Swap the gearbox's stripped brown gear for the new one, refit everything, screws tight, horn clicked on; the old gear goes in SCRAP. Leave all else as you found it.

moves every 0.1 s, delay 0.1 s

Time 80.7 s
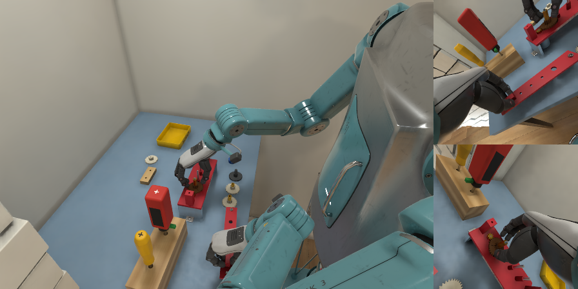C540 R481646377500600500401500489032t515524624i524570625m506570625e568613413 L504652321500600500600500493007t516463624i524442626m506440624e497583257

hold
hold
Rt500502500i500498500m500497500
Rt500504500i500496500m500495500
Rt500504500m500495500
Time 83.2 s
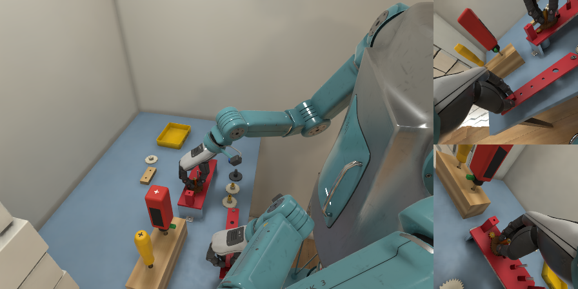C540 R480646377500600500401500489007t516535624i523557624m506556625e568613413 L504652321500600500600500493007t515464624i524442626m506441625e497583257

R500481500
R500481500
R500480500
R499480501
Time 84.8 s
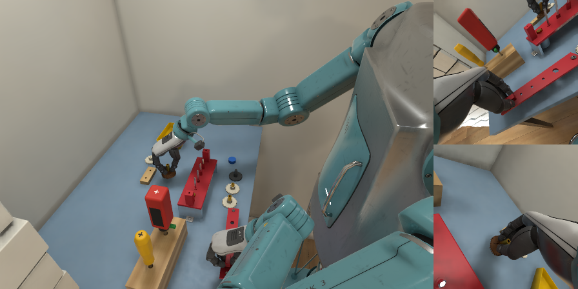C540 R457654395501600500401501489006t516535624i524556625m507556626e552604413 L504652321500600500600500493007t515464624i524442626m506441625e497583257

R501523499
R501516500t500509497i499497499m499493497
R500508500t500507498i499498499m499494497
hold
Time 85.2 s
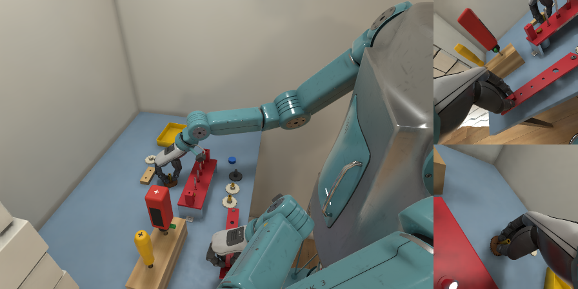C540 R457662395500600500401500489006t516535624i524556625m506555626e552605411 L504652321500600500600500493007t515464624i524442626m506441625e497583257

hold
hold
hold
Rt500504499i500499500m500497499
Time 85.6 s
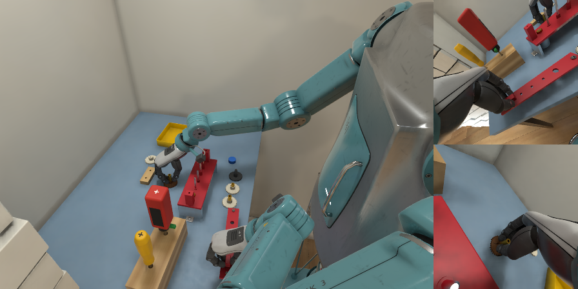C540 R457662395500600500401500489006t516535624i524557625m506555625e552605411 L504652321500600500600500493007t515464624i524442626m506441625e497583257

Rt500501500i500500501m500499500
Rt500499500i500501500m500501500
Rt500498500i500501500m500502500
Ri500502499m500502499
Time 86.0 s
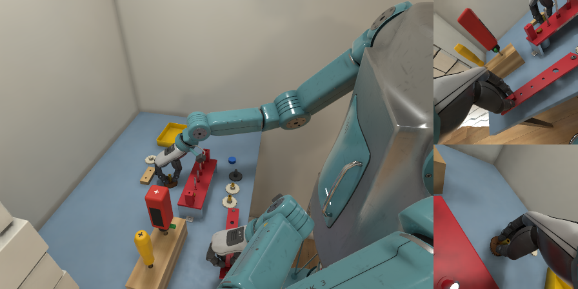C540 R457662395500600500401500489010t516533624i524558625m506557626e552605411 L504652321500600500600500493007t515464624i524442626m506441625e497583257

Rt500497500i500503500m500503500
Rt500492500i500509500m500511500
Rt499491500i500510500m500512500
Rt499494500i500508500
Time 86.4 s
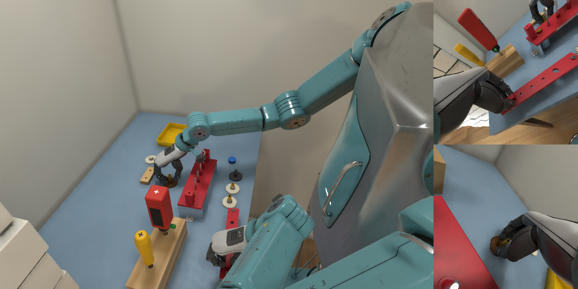C540 R457662395500600500401500489026t516526624i524566625m506567625e552605411 L504652321500600500600500493007t515464624i524442626m506441625e497583257

hold
hold
hold
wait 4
R500494500
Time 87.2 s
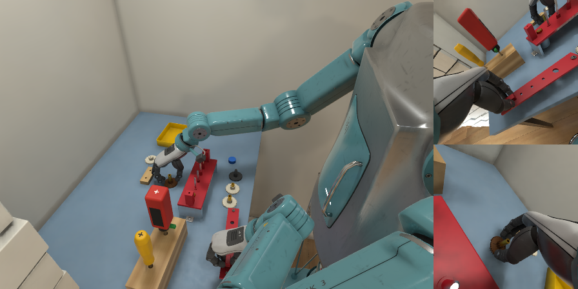C540 R457662395500600500401500489032t515523624i524570625m506570625e552605411 L504652321500600500600500493007t515464624i524442626m506441625e497583257

R500483500
R500470500
R500458500
R499451501
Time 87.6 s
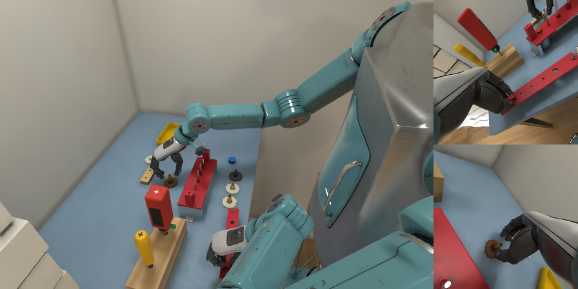C540 R457650395500600500401500489032t515523624i524570625m506570625e552604413 L504652321500600500600500493007t515464624i524442626m506441625e497583257

R498450502
R494457511500504499500
R487468525500510499500
R483480531500513500500
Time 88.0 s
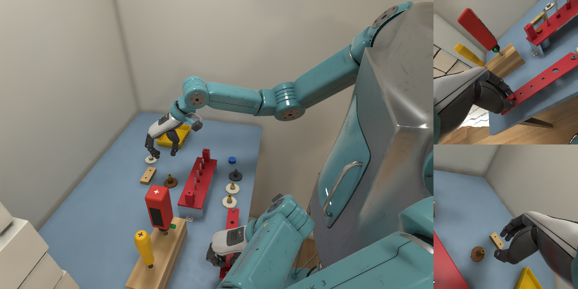C540 R455632400500600500400500496032t515523624i524570625m506570625e547599417 L504652321500600500600500493007t515464624i524442626m506441625e497583257

R485489528500511500500
R491495518500507500500
R496498508
hold
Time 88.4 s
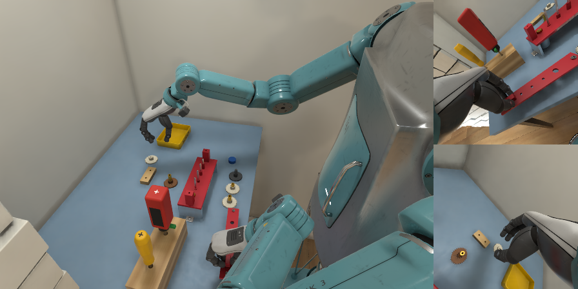C540 R450628408500600500400500507032t515523624i524570625m506570625e544596418 L504652321500600500600500493007t515464624i524442626m506441625e497583257

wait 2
R500500500 L500499500
R500499500e499502504 Le498503500
Re498507506 Le496507500
Re497512505 Le495510500
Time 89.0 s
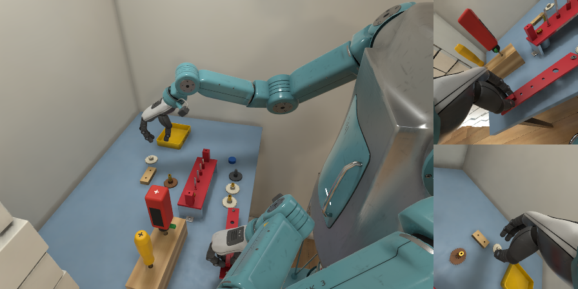C540 R450628408500600500400500507032t515523624i524570625m506570625e544597419 L504652321500600500600500493007t515464624i524442626m506441625e496585257

Re495514504 L499498500e494512500
Re494515504 Le494514500
Re494515504 L500500500e493514501
Re494514504 Le493513502
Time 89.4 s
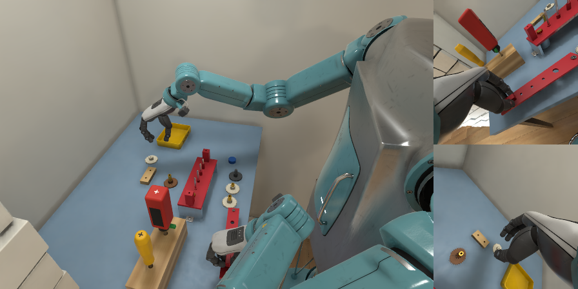C540 R450628408500600500400500507032t515523624i524570625m506570625e541603420 L504651321500600500600500493007t515464624i524442626m506441625e493590257

R500500500e495512504 Le494512502
Re496510503 L500500500e496510502
R500501500 L500501500e498506501
R500500500
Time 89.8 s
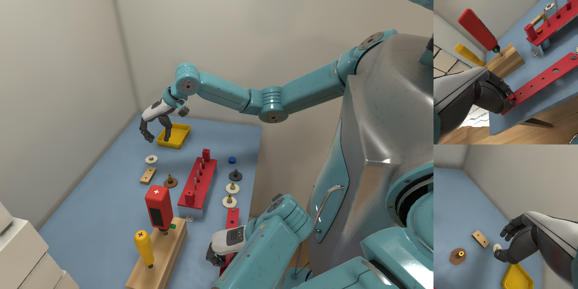C540 R450629408500600500400500507032t515523624i524570625m506570625e540608422 L503651321500600500600500493007t515464624i524442626m506441625e491594257

L500500500
hold
hold
hold
hold
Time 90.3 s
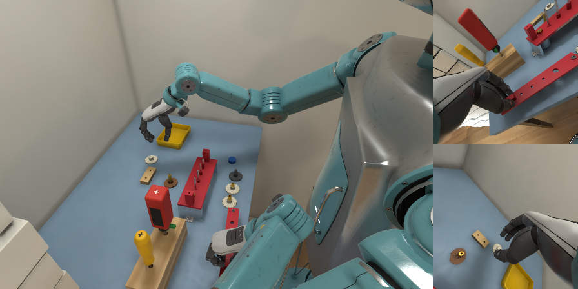C540 R450628408500600500400500507032t515523624i524570625m506570625e540607422 L503652321500600500600500493007t515464624i524442626m506441625e491594257

R493508507500503500500
R486517515500505500500
R478525523500508500500
R474529527500510500500
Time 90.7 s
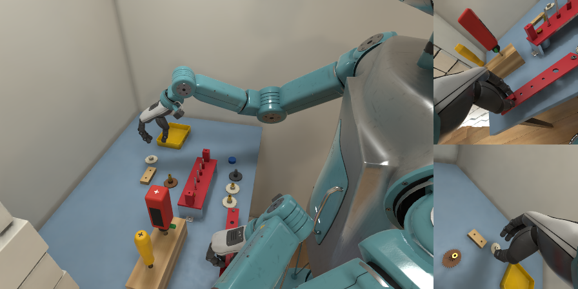C540 R445635414501600500401501514032t515523624i524570625m506570625e538606420 L503652321500600500600500493007t515464624i524442626m506441625e491594257

R474530527500510501500
R478530523501509501500
R486528515
R493524507
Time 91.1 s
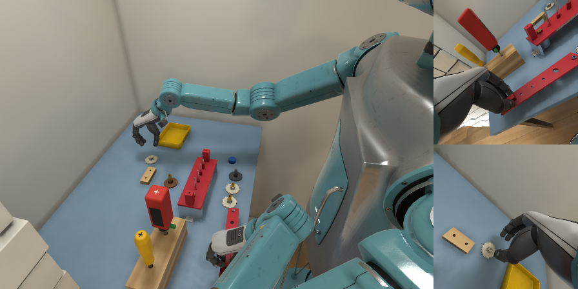C540 R436647423501600500403501525032t515523624i524570625m506570625e531600416 L503652321500600500600500493007t515464624i524442626m506441625e491594257

R498515503
hold
hold
hold
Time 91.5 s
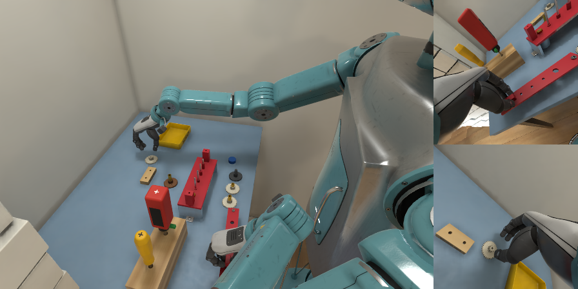C540 R435651424500600500403500525032t515523624i524570625m506570625e531600416 L503652321500600500600500493007t515464624i524442626m506441625e491594257

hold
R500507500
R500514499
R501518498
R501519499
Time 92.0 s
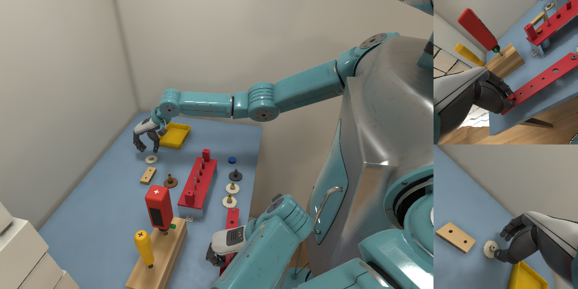C540 R435655423500600500403500525032t515523624i524570625m506570625e531601414 L503652321500600500600500493007t515464624i524442626m506441625e491594257

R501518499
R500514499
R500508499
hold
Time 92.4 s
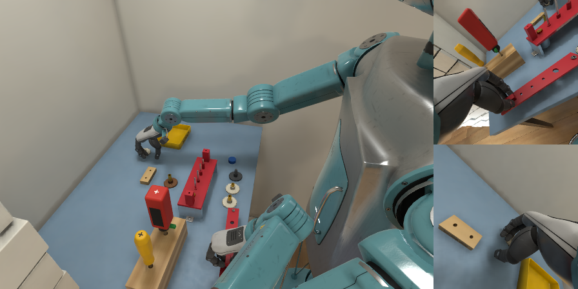C540 R435662423500600500403500525032t515523624i524570625m506570625e530601412 L503652321500600500600500493007t515464624i524442626m506441625e491594257

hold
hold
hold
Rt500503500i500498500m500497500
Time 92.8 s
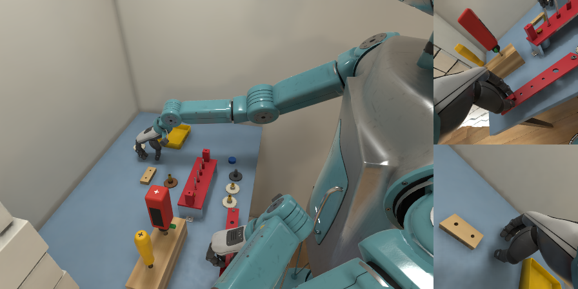C540 R435662423500600500403500525032t515523624i524570625m506570625e530601412 L503652321500600500600500493007t515464624i524442626m506441625e491594257

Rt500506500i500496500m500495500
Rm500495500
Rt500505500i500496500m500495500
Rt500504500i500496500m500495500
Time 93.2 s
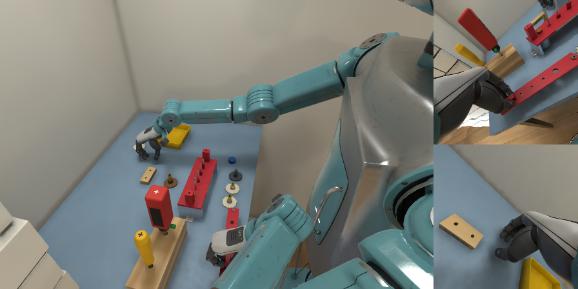C540 R435662423500600500403500525022t515529624i524566625m506565625e530601412 L503652321500600500600500493007t515464624i524442626m506441625e491594257

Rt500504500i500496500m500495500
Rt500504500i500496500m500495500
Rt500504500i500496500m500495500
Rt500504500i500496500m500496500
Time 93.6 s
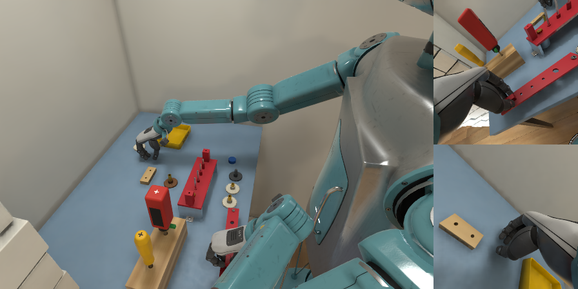C540 R435662423500600500403500525012t515533624i524561625m506559626e530601412 L503652321500600500600500493007t515464624i524442626m506441625e491594257

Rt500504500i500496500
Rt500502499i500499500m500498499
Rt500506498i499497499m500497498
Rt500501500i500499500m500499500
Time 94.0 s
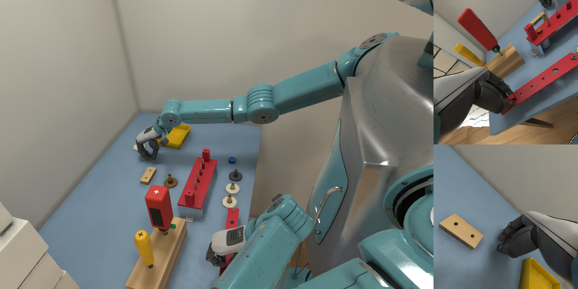C540 R435662423500600500403500525004t515538624i524557625m506555625e530601412 L503652321500600500600500493007t515464624i524442626m506441625e491594257

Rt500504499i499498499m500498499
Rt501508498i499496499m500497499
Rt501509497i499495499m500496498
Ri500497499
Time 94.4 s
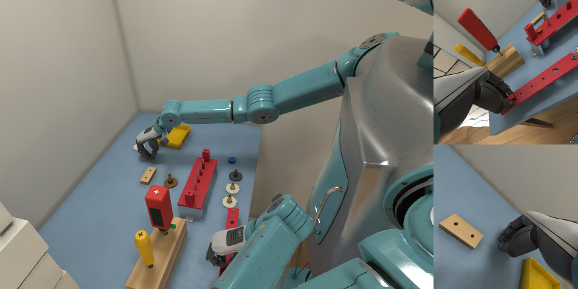C540 R435662423500600500403500525000t516544622i523554624m506553624e530601412 L503652321500600500600500493007t515464624i524442626m506441625e491594257

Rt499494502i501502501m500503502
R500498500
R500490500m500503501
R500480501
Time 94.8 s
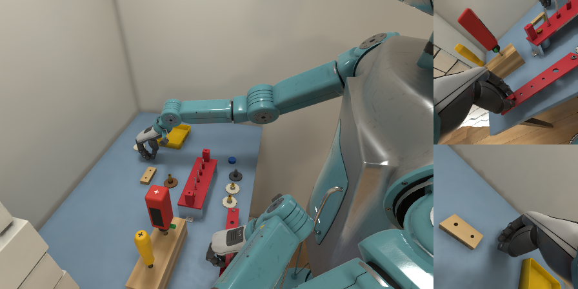C540 R435660423500600500403500525002t515539624i524556625m506555625e531601413 L503652321500600500600500493007t515464624i524442626m506441625e491594257

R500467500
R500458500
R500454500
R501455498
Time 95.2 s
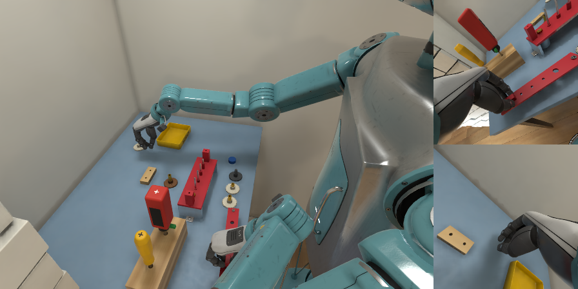C540 R435644423500600500403500525003t515538624i524556625m506556625e531600417 L503652321500600500600500493007t515464624i524442626m506441625e491594257

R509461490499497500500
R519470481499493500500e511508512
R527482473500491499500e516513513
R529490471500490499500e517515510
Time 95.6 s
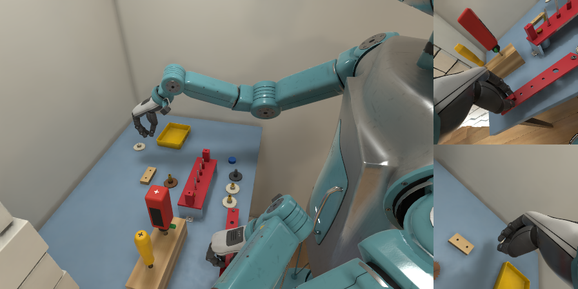C540 R442630416499600500402499518003t515538624i524556625m506556625e535603421 L503652321500600500600500493007t515464624i524442626m506441625e491594257

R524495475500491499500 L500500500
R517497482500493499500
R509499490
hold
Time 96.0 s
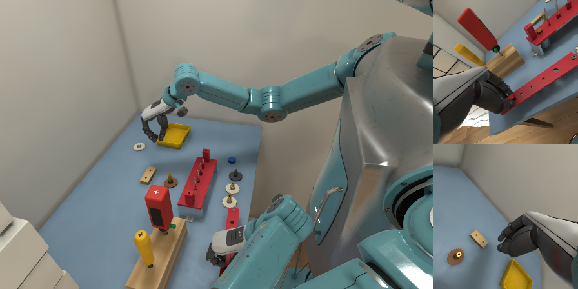C540 R450628408500600501400500508003t515538624i524556625m506556625e540607423 L503652321500600500600500493007t515464624i524442626m506441625e491594257

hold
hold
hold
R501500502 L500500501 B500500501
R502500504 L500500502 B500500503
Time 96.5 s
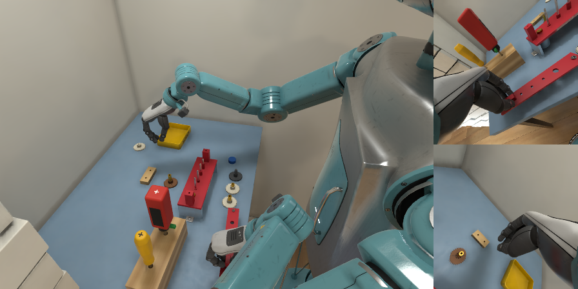C540 R450629408500600500400500508003t515538624i524556625m506556625e540607423 L503652321500600500600500493007t515464624i524442626m506441625e491595257

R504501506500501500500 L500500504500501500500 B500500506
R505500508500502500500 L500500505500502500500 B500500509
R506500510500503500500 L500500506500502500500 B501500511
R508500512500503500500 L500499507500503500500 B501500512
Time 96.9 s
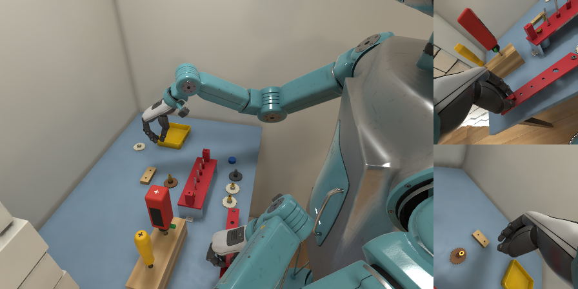C540 R450629408500600500400500508003t515538624i524556625m506556625e539608423 L504652321500600500600500494007t515464624i524442626m506441625e493595257

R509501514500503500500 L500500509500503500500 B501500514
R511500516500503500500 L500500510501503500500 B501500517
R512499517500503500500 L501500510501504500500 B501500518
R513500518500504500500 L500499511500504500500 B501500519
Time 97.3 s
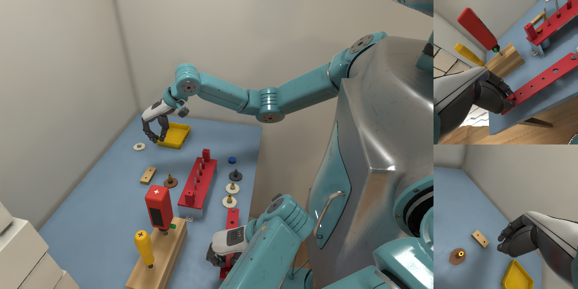C540 R450629408500600500400500507003t515538624i524556625m506556625e538609425 L504652321500600500600500494007t515464624i524442626m506441625e495595255

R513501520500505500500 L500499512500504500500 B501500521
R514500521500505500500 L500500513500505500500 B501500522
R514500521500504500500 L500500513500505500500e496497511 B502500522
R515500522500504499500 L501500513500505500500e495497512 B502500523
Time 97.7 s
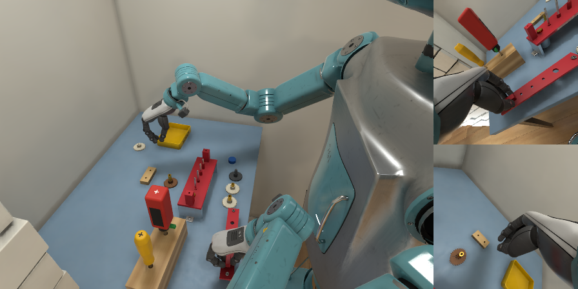C540 R450629408499600500400499508003t515538624i524556625m506556625e537611427 L504652321500600500600500493007t515464624i524442626m506441625e498595253

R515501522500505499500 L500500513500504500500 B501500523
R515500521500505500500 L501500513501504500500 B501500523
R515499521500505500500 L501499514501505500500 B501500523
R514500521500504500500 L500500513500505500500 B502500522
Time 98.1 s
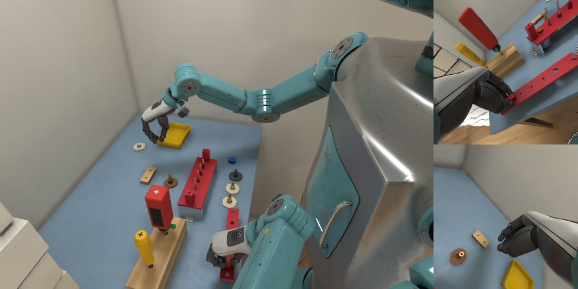C540 R450629408500600500400500508003t515538624i524556625m506556625e536612429 L504652321500600500600500494007t515464624i524442626m506441625e502595252

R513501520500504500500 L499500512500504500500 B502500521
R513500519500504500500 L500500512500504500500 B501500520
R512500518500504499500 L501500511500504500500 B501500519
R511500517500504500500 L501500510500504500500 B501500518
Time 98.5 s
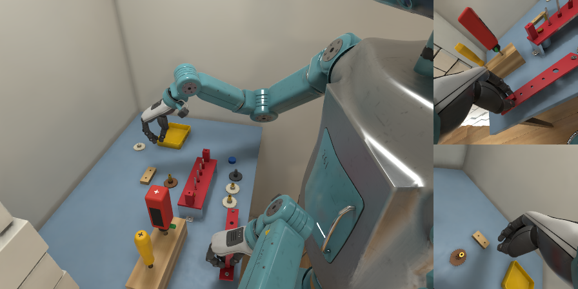C540 R450629408500600500400500507003t515538624i524556625m506556625e534613431 L504652320500600500600500494007t515464624i524442626m506441625e505595250

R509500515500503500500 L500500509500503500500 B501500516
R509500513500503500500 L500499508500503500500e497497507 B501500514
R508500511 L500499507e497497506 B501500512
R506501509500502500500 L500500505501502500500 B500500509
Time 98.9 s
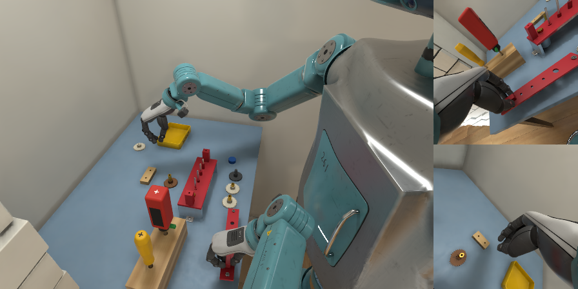C540 R450629407500600500400500507003t515538624i524556625m506556625e534613432 L504651320500600499600500494007t515464624i524442626m506441625e507594250

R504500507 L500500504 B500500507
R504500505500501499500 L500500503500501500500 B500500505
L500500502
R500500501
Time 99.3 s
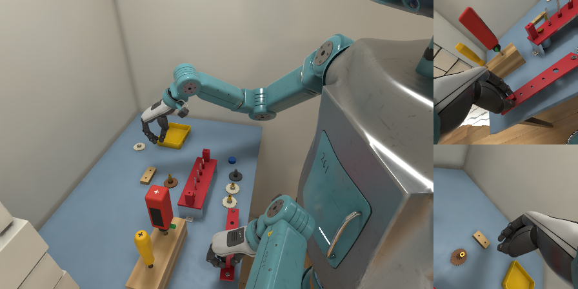C540 R450629407500600500400500507003t515538624i524556625m506556625e534613432 L504652320500600500600500494007t515464624i524442626m506441625e508595249

hold
hold
hold
R492503509500501500500t500494500i500505500m500506500
R484507519500503500500t500488500i500511500m500511500
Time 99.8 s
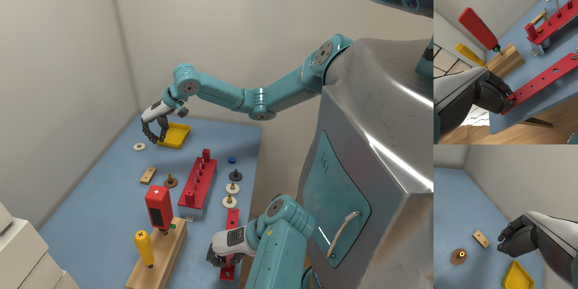C540 R449629409500600500400500507005t515537624i524557625m506557625e533612432 L504652320500600500600500494007t515464624i524442626m506441625e508595249

R475511529500505500500t500486500i500513500m500513500
R470513534500505500500
R467513537500506501500
R466513538500506501500
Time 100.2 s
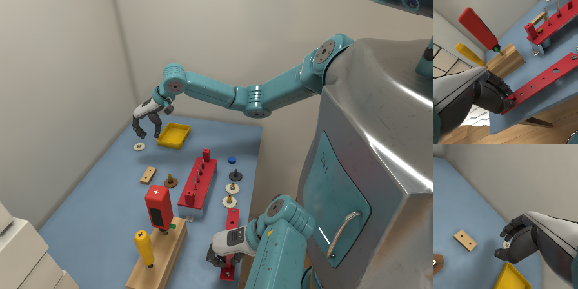C540 R437634422501600499401501515031t515524624i524570625m506570625e528609432 L504652320500600500600500494007t515464624i524442626m506441625e508595249

R466514539501506501500
R467515537501506501500
R472520532501505501500
R478525525501504501500
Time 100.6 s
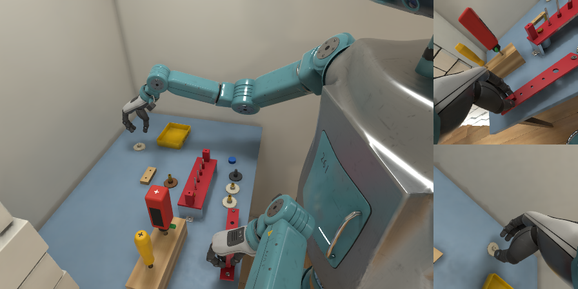C540 R423641438501600499403501523032t515523624i524570625m506570625e518602428 L504652320500600500600500494007t515464624i524442626m506441625e508595249

R487527514
R495524506
R499515501
R500506500
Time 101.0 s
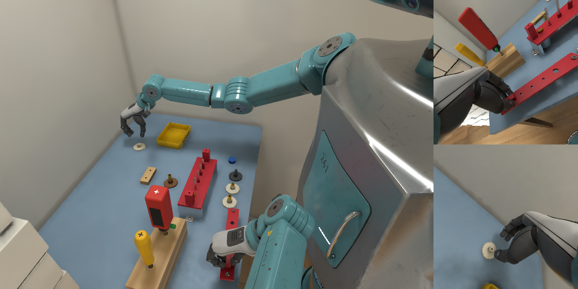C540 R420651442500600500403500525032t515523624i524570625m506570625e514601425 L504652320500600500600500494007t515464624i524442626m506441625e508595249

hold
hold
hold
R500507500
R500514500
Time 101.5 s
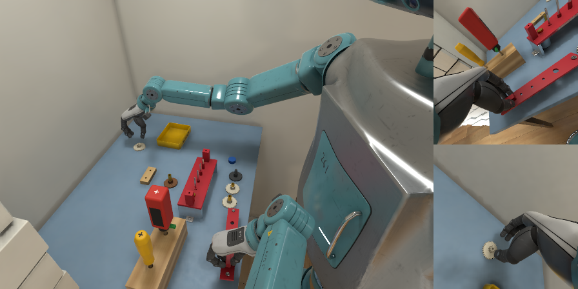C540 R420651442500600500403500525032t515523624i524570625m506570625e514601425 L504652320500600500600500494007t515464624i524442626m506441625e508595249

R500518500
R500519500
R500517499
R500514500
